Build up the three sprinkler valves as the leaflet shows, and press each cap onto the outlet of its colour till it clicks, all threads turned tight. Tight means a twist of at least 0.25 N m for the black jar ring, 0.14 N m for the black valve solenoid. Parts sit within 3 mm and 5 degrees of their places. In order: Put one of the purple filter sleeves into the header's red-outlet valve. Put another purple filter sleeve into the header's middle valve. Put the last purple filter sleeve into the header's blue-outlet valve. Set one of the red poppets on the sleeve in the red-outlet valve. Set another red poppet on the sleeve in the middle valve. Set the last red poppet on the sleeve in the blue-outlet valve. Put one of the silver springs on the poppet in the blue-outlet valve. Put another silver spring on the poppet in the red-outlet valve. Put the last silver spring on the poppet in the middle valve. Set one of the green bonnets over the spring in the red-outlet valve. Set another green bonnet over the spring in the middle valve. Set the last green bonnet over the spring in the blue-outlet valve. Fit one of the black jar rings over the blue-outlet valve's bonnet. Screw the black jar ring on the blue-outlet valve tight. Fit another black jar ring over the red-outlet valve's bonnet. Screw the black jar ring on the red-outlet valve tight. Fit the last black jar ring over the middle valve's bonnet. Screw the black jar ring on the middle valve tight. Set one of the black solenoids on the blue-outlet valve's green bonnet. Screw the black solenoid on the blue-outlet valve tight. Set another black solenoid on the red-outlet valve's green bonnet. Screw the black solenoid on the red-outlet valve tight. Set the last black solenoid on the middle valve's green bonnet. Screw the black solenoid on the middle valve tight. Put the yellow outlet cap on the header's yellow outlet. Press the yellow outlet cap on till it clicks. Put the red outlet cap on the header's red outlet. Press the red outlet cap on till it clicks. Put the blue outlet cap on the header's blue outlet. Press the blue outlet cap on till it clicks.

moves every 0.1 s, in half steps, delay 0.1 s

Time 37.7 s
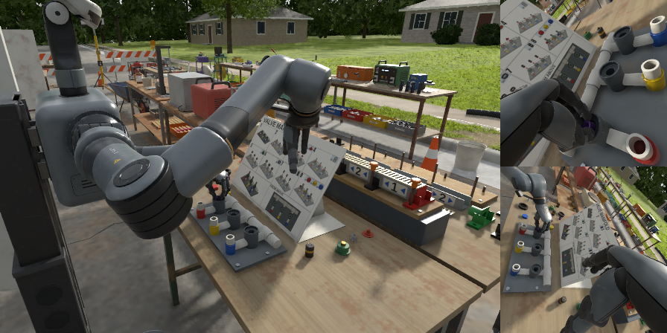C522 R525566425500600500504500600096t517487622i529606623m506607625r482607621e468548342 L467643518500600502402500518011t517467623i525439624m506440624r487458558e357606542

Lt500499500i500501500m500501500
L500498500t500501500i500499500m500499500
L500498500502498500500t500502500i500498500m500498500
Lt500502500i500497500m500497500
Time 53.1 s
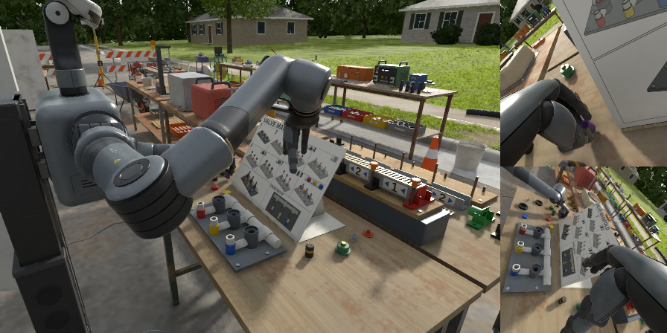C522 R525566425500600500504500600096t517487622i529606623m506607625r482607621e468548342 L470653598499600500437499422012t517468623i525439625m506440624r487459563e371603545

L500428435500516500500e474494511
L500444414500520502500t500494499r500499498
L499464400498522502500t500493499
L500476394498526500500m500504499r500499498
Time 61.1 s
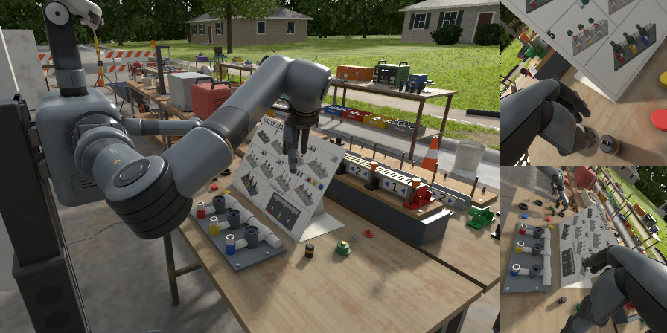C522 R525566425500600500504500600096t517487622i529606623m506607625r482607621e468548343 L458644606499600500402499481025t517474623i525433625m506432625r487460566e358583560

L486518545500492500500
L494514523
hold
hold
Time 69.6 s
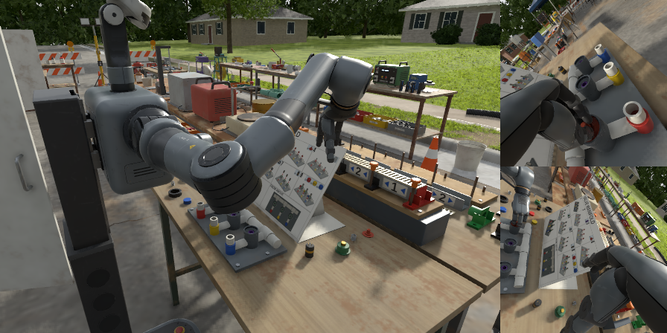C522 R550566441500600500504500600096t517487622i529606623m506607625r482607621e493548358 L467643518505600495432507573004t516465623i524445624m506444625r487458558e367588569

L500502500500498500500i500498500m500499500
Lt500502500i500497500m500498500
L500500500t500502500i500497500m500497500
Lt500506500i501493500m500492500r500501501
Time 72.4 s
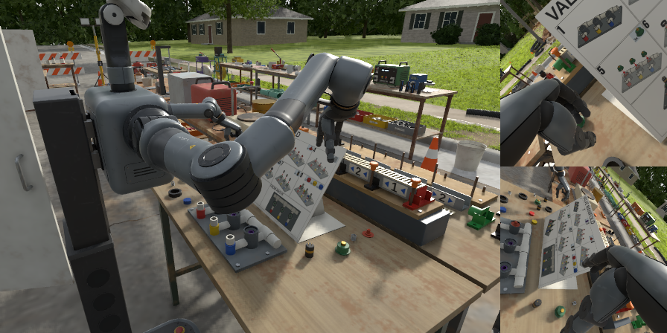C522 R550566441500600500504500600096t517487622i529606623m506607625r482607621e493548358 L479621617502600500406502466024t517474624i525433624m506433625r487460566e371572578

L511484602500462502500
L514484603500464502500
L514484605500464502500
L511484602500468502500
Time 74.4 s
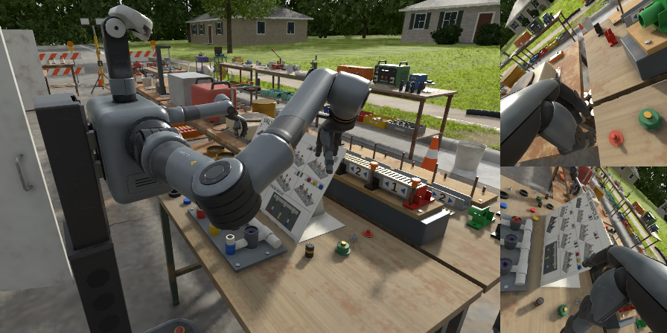C522 R550577441500600500504500600096t517487622i529606623m506607625r482607621e492558358 L483628658499600500434499425024t517473624i525433624m506433625r487460566e400582580

R500544500e500542500 L500542500e502542500
R500538500e500540500 L500536500e500538500
R498536500e500538500 L498536500e498538500
R498538500e500538500 L500538500e498538500
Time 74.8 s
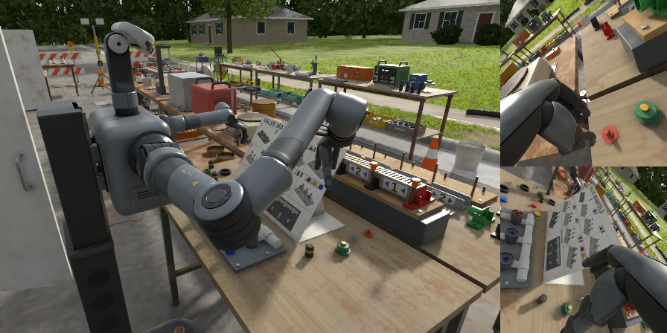C522 R550586441500600500504500600096t517487622i529606623m506607625r482607621e492567358 L483637658499600500434499425024t517473624i525433624m506433625r487460566e400591580

R500540500e500540500 L500540500e500540500
R500538500e500540500 L500538500e500540500
R500534500e500538500 L500536500e500540500
R500526498e502532502 L500526500e498534502
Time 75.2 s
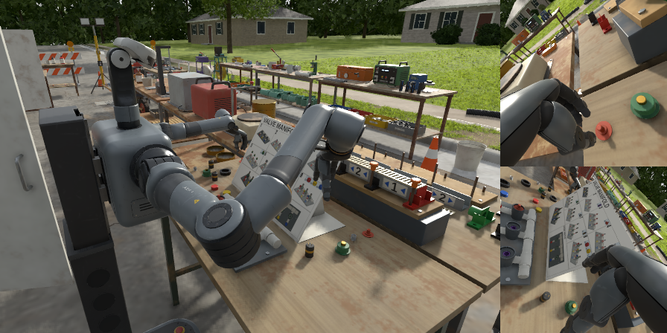C522 R550595441500600500504500600096t517487622i529606623m506607625r482607621e492576358 L483646658499600500434499425024t517473624i525433624m506433625r487460566e400600580

Le498518500
hold
hold
hold
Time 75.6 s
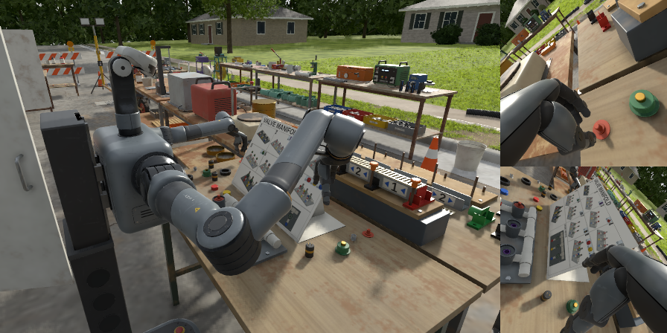C522 R550596441500600500504500600096t517487622i529606623m506607625r482607621e492578359 L483647658499600500434499425024t517473624i525433624m506433625r487460566e400602581

hold
R500502502 L507516505
L514532508
L513540506
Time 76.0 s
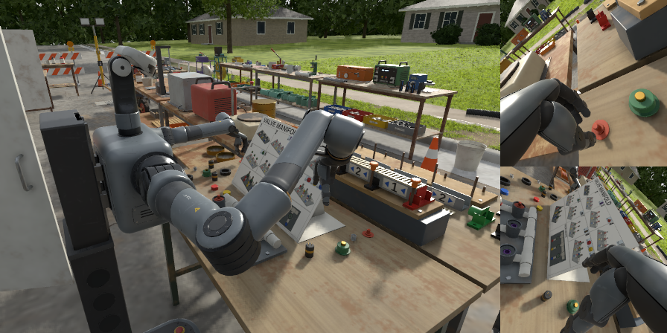C522 R550596441500600500504500600096t517487622i529606623m506607625r482607621e493578359 L485651659499600499434499425024t517473624i525433624m506433625r487460566e403603580

L507542503
L502534502
L500526500
L498514500
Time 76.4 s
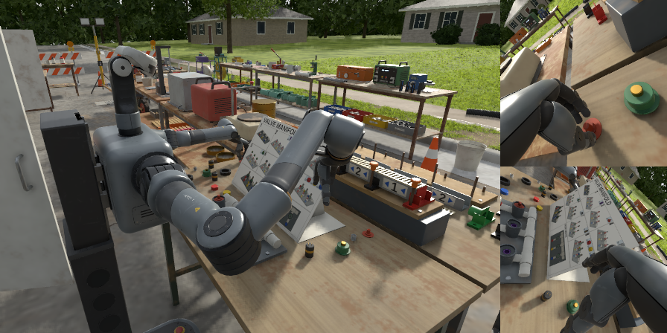C522 R550596441500600500504500600096t517487622i529606623m506607625r482607621e493578359 L486658659499600500434499425024t517473624i525433624m506433625r487460566e406605579

L500506500
hold
hold
Lt500497500i500502500m500503500
Lt500494500i500504500m500505500
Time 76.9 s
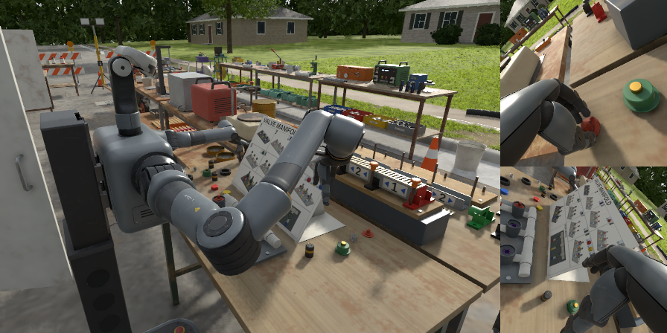C522 R550596441500600500504500600096t517487622i529606623m506607625r482607621e493578359 L486659659499600500434499425023t517473624i525433624m506434625r487460566e406606578

Li500504500m500505500
Lt500495500i500504500m500505500
Lt500495500i500504500m500505500
Lt500495500i500504500m500505500
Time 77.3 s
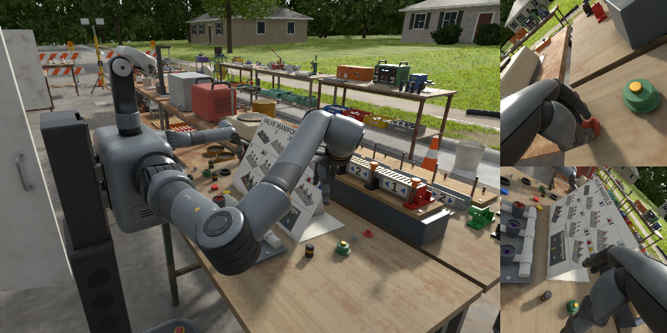C522 R550596441500600500504500600096t517487622i529606623m506607625r482607621e493578359 L486659659499600500434499425011t517466624i525438625m506440625r487460566e406606578

Lt500495500i500505500m500505500
Lt500495500i500505500m500505500
Lt500500499i500505500m500500499
Lt500497499i500501500m500502499
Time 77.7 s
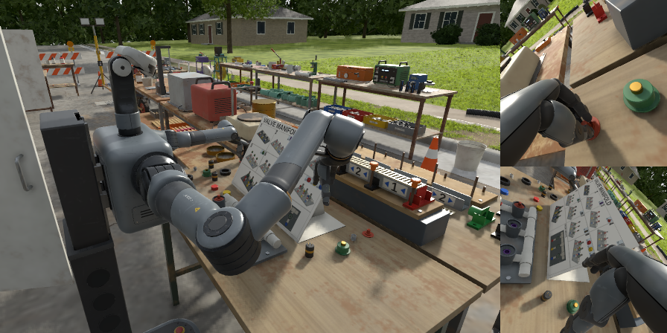C522 R550596441500600500504500600096t517487622i529606623m506607625r482607621e493578359 L486659659499600500434499425005t517464624i524442625m506443625r487460566e406606578

Lt501492497i500502499m500504498r500500499
Li500501499r500500497
L500496500
L500476498i500502499r500500497
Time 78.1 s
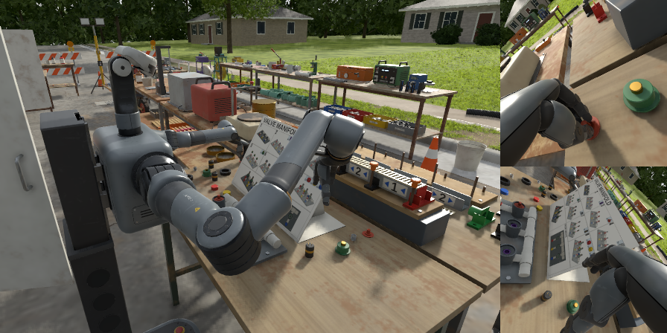C522 R550596441500600500504500600096t517487622i529606623m506607625r482607621e493578359 L486659659499600500434499425004t517463623i525442625m506444625r487460564e406606579

L497452493i500503499r500500497
L484438470500508500500r500500497
L471438446500518500500
L463454432500528500500i500504499r500499498
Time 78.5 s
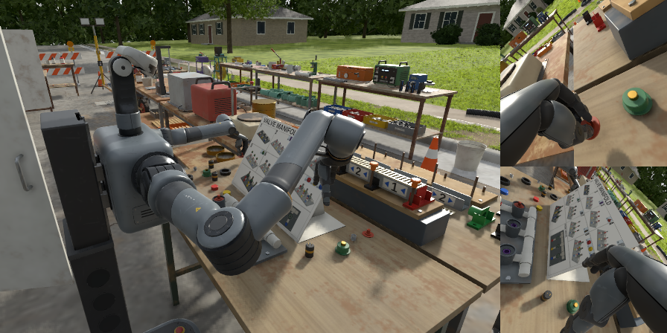C522 R550596441500600500504500600096t517487622i529606623m506607625r482607621e493578359 L483647653500600500429500429003t517463623i525442625m506444625r487460561e395604581

L462474428500536500500t500493498m500504498r500499498e413484502
R500500500 L466486431498538502500t500492498r500499498
L470492437498538502500r500499498
L470494439498538500500r500499498
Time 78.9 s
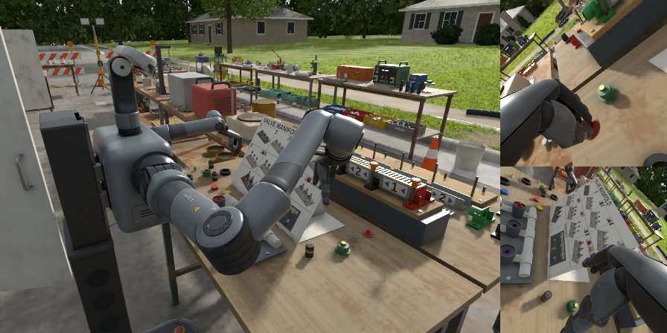C522 R550596441500600500504500600096t517487622i529606623m506607625r482607621e493578359 L475643638499600501413499451003t517462624i524442625m506444625r487459558e378600580

L471494442498538500500i500504498
L473496446498540500500
L475496446498540500500
L476496448498538500500
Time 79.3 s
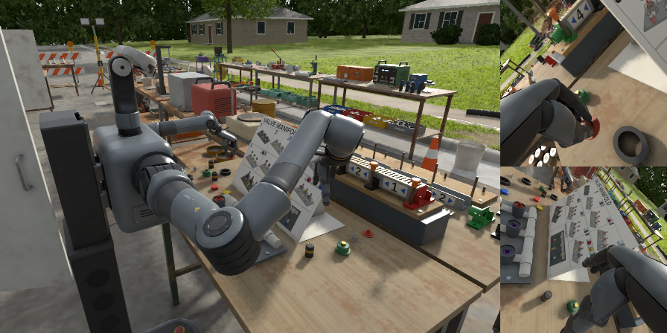C522 R550596441500600500504500600096t517487622i529606623m506607625r482607621e492578358 L470641626499600501402499478003t517462624i524442624m506444625r487458557e368597579

L476494450498538500500
L478494449498538500500
L480494449498538500500
L484496446498538500500
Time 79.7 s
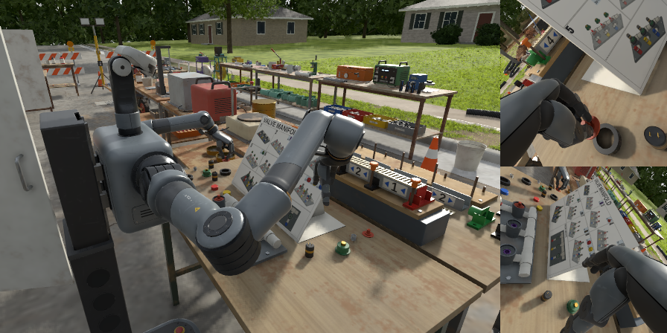C522 R550596441500600500504500600096t517487622i529606623m506607625r482607621e492578358 L465640614499600500400499507003t517462624i524442624m506444625r487458557e363595577

L486496446500536500500
L486496446498536500500e487492496
L488494445498538500500
L491492445500538500500
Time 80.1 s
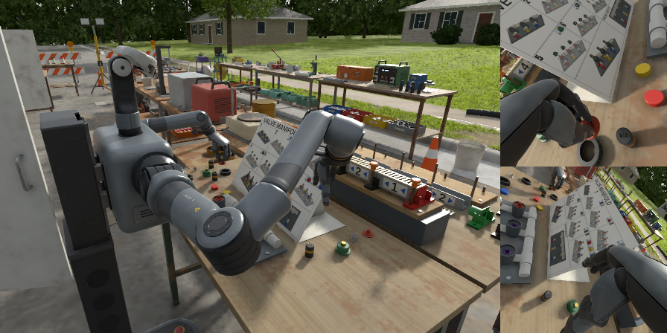C522 R550596441500600500504500600096t517487622i529606623m506607625r482607621e493578359 L462639602499600501406499535003t517462624i524442624m506444625r487458557e360594576

L493494442498538500500
L493496440498538502500
L494494438500536502500
L499494433500536500500
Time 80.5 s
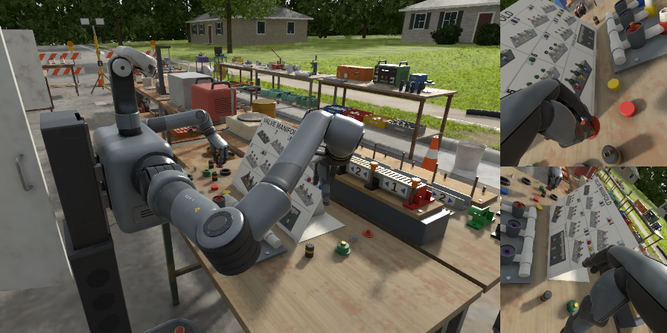C522 R550596441500600500504500600096t517487622i529606623m506607625r482607621e493578359 L461638589499600501420499560003t517462624i524442624m506444625r487458557e361595576

L503492428498536500500
L505492420498536500500
L509492411498536500500
L516490403500526500500
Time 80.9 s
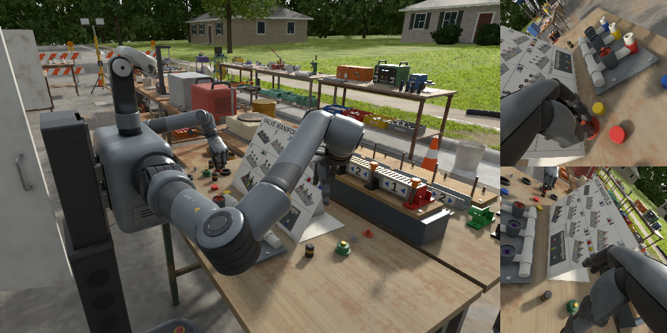C522 R550596441500600500504500600096t517487622i529606623m506607625r482607621e493578359 L462636571499600500440499580003t517462624i524442624m506444625r487458557e364597577

L521490398500514500500
L525490395
L529490395
L531490396
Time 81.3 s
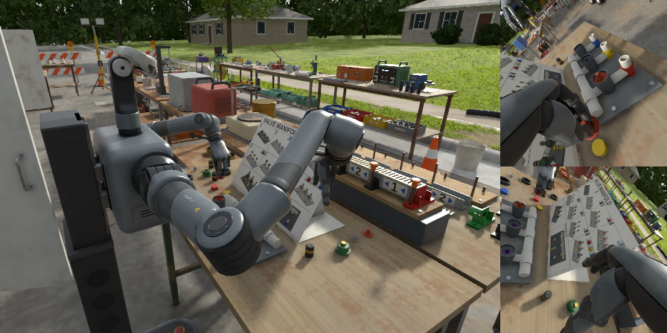C522 R550596441500600500504500600096t517487622i529606623m506607625r482607621e493578359 L467633548499600501445499583003t517462624i524442624m506444625r487458557e371600579

L530490399
L529490397
L531488396
L531488396
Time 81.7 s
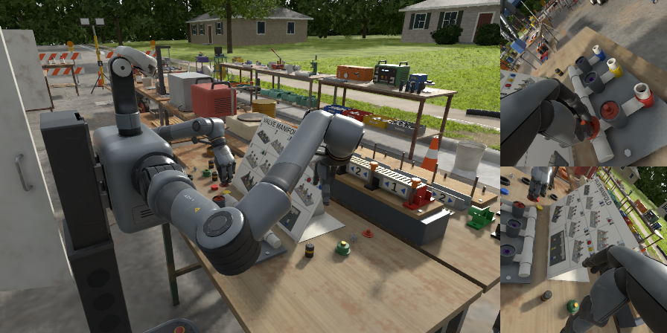C522 R550596441500600500504500600096t517487622i529606623m506607625r482607621e493578359 L474631525499600501445499583003t517462624i524442624m506444625r487458557e385604580

L531490396
L530492399
L528494401
L526510414
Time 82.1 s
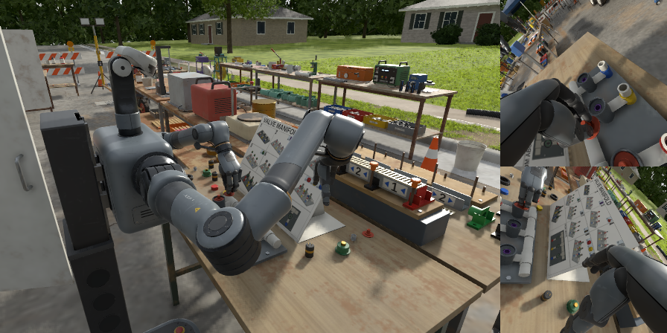C522 R550596441500600500504500600096t517487622i529606623m506607625r482607621e493578359 L480629505499600501445499583003t517462624i524442624m506444625r487458557e400608579

L522528433
L513538461
L503540485
L499526496
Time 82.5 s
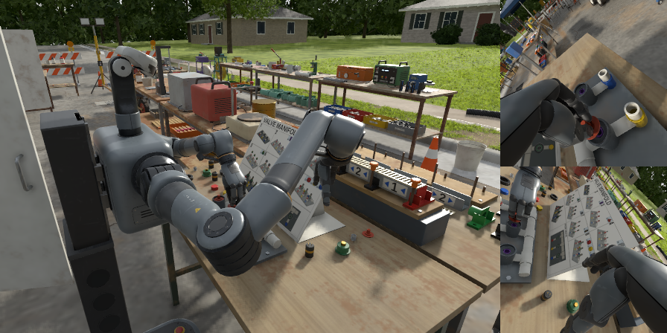C522 R550596441500600500504500600096t517487622i529606623m506607625r482607621e492578359 L484637492499600501445499584003t517462624i524442624m506444625r487458557e412613573

L500508500
hold
hold
L501510504495500497500
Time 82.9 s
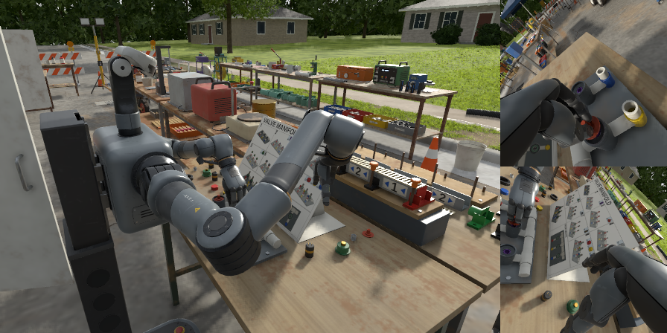C522 R550596441500600500504500600096t517487622i529606623m506607625r482607621e493578359 L484638492499600500445499584003t517462624i524442624m506444625r487458557e412614573

L500518508493498493500
L497516507493498493500
L498512502495500495500
L500512500
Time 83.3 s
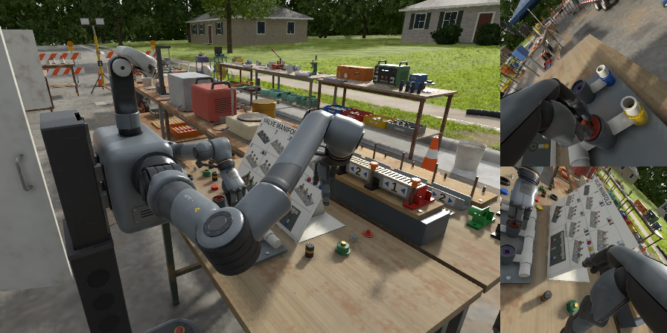C522 R550596441500600500504500600096t517487622i529606623m506607625r482607621e493578359 L484641493504600495444506583003t517462624i524442624m506444625r487458557e406616573

L500512500
L500508500
hold
hold
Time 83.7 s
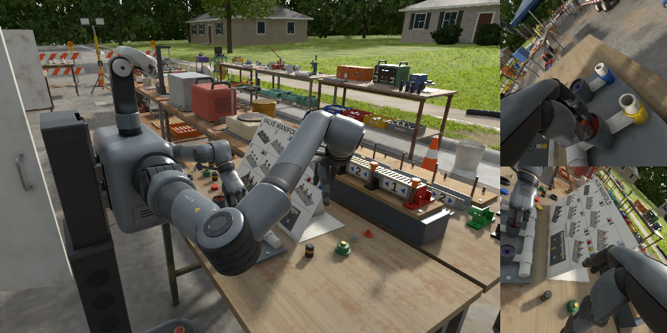C522 R550596441500600500504500600096t517487622i529606623m506607625r482607621e493578359 L484643493504600495445506583003t517462624i525442624m506444625r487458557e405617573

hold
Rr501492501
Rr503463497
Rr505438472
Rr504445451
Rr502471455
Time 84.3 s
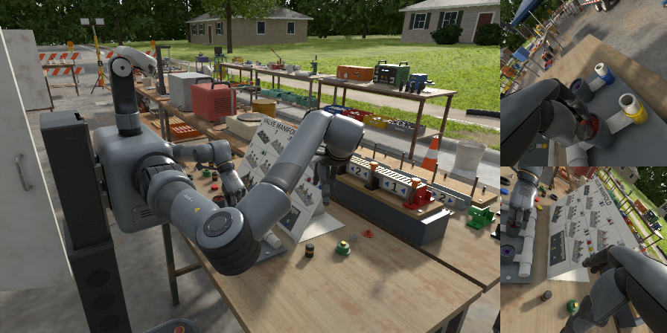C522 R550596441500600500504500600096t517487622i529606623m506607625r486555607e492578359 L484643493504600495445506583003t517462624i525442624m506444625r487458557e405617573

Rr500493474
hold
Rr500500494
R507500507500502500500t500505501i499495501m500494500 Lt500496499i500502499m500502499
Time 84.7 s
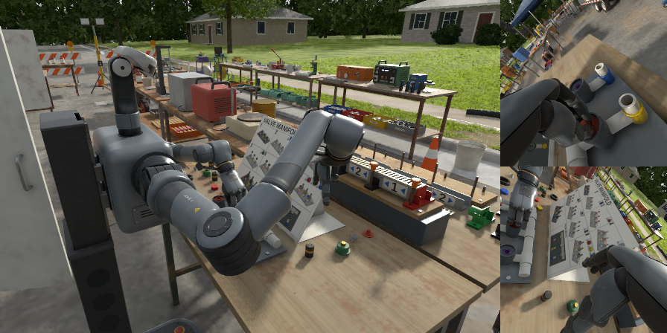C522 R550596441500600500504500600096t517487622i529606623m506607625r487539571e492578359 L484643493504600495445506583003t517462624i525442624m506444625r487458557e405617573

R522500518500506500500t500511502i499489501m500489500r500501497 Lt500501500i500501500m500501500
R536510530500510500500t500513502i499489501m500488500 Li500499500m500499500
R548532538500512500500t500512501i499488500m500488500e521456523 L500500502498498500500t500502500i500498500m500498500
R557548540500514500500i499488500m500488500e536500530 Lt500502500i500497500m500497500
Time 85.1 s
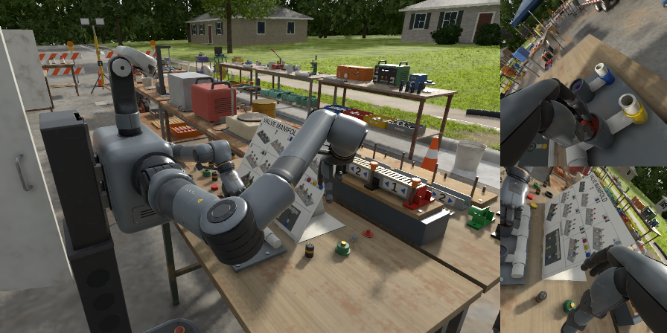C522 R556598446499600500510501600081t517497624i528595625m506596625r487540567e496569362 L484643492504600495445506583005t517464624i525441624m506443625r487458557e405617573

R564556545502518500500i499489500m500488500e547550534 L500500500500498500500t500503500i500497500m500497500
R569564552502520500500t500503498i499489500m500488500 Lt500506500i501493500m500492500r500501503
R569566554500520498500t500508499i499488500m500488500 Lt500507500i500495500r500502506
R566566557500520498500t500511500i499488500m500488500 Li500498500m500496500r500502506
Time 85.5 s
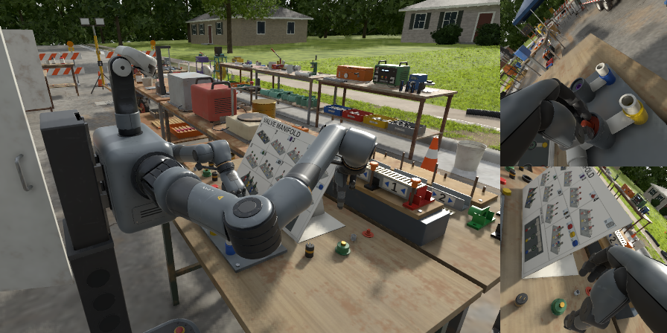C522 R570611455498600500523501597059t517505624i527580625m506581625r487540567e507581372 L484643492504600495443506582014t517467623i525435624m506437625r487459559e405617573

R566566557500520498500t500512500i499489500m500488500 L498500502500498500500t500505500r500501506
R567566554500522498500t500511500i499494500m500495500 L498496502t500505501r500500504
R567566554500522498500t500510500i500496500m500496500 L498476502500502500500t500506501
R567566554502522498500m500499500 L500454512t500506501
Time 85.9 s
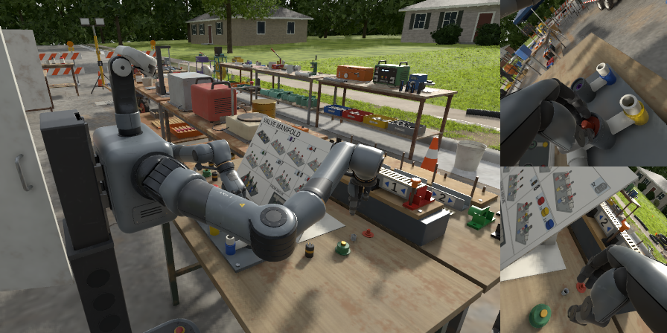C522 R585625467498600499538501592034t517518624i525568625m506569625r487540567e516592386 L484642493504600495443506582018t517470623i525435624m506435625r487460566e405616573

R567564554502520498500t500508498i500494498m500493498r500500499 L506444540500496500500t500501500r500500501
R565564553500518498500t500501500i500499500m500499500r500499500 L506442566500488502500t500499500
R556560548500518498500t500503500i500499500m500499500r500499500 L506442582500484502500t500498500
R546552540500516498500t501513498i500495499m500496499r500500498 L503444589502482502500t500498500
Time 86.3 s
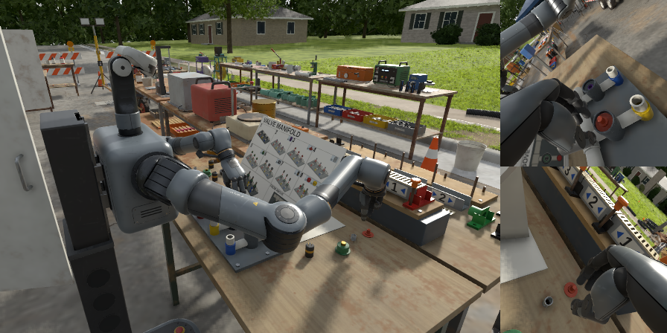C522 R600639478498600500552501586024t517525623i525565624m506565624r487540566e521598403 L485629503504600496439506579021t517473624i525435624m506435625r487460567e401609578

R534544528500514498500t500501500i500501500m500501500r500501500 L499446590502478502500
R519536517500512498500t500499500 L496446586500476502500
R508522509 L492444585500476502500
Rr500500501 L488444588502476502500
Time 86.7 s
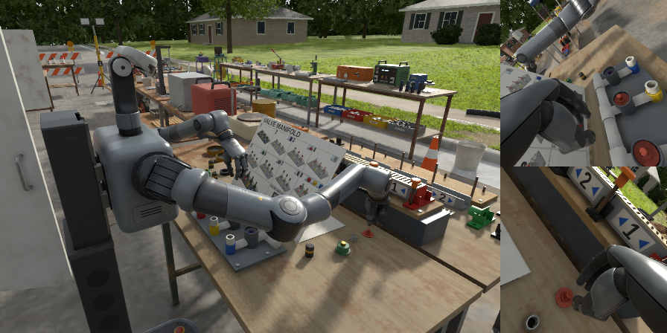C522 R607648483498600499560501580021t517528623i525566624m506566624r487541566e521600412 L485617523503600497426505567020t517471624i525435624m506435625r487460567e392600582

Ri500501500 L482446589503474504500
L478446586501474504500
L475444584502474502500
R500500500 L473444583502474502500
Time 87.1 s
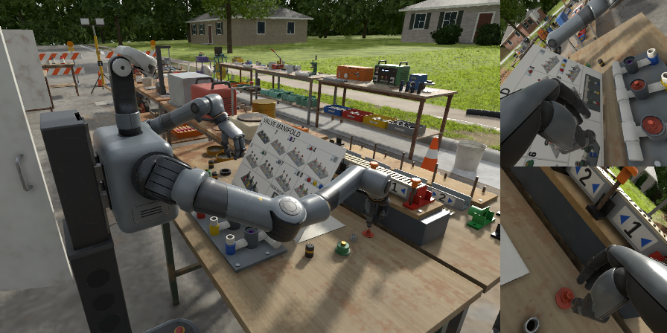C522 R607648483499600500560501580024t517527623i525567624m506567624r487540567e521600412 L481605543502600498414503551020t517471624i525435624m506435625r487460567e381592583

L467446582501474504500
L464446580501474504500
L460444579500476502500
L455446576500478502500
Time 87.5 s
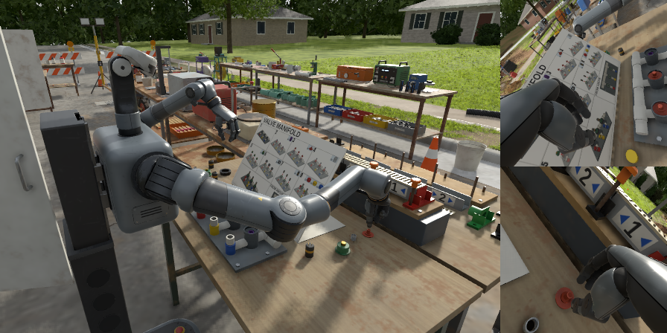C522 R607648483499600500560501580024t517527623i525567624m506567624r487540567e521601412 L473592561501600499406501533020t517471624i525435624m506435625r487460567e372586582

L455450572503478504500
L457456565503480504500
L465472551500484502500
L473490538500488502500
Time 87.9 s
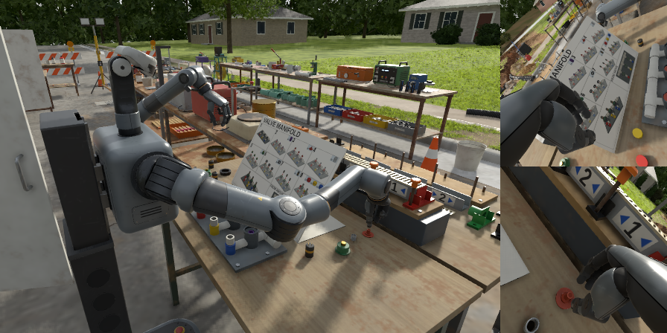C522 R607648483499600500560501580024t517527623i525567624m506567624r487540567e521601412 L464582576500600500402500518020t517471624i525435624m506435625r487460567e366584580

L486498521500492502500
L495500507
hold
hold
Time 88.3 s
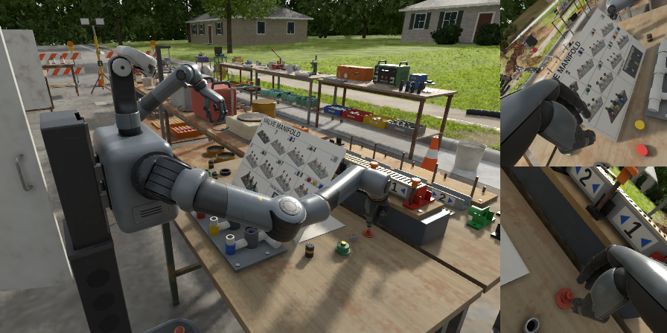C522 R607648483499600500560501580024t517527623i525567624m506567624r487540567e521601412 L461581580499600499401499513020t517471624i525435624m506435625r487460567e365584579

R496514503
R493528505
R495536505502502500500
R498536502
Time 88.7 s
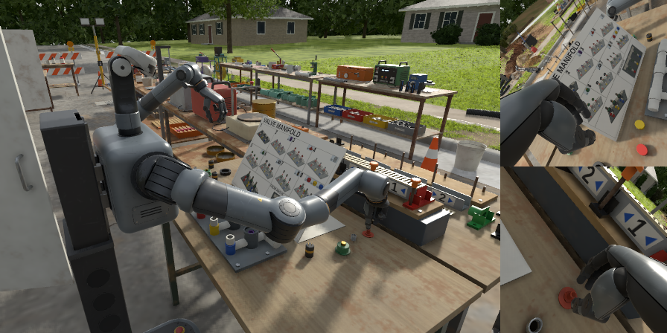C522 R606651484499600500560501580024t517527623i525567624m506567624r487540567e521602412 L461581580499600499401499513020t517471624i525435624m506435625r487460567e365584579

R498532500
R500524500
R500512500
hold
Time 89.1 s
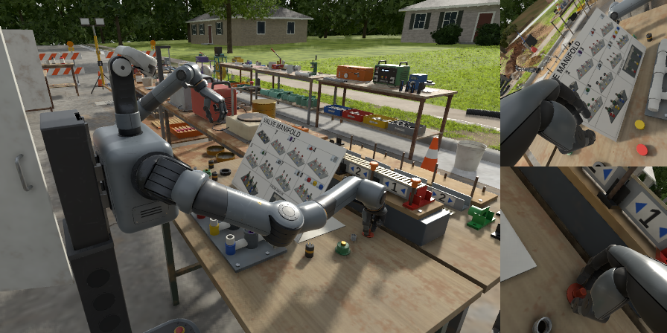C522 R606658484499600501561500580024t517527623i525567624m506567624r487540567e520605413 L461581580499600500401499513020t517471624i525435624m506435625r487460567e365584579

R500500500
hold
hold
R498496500
R498494500
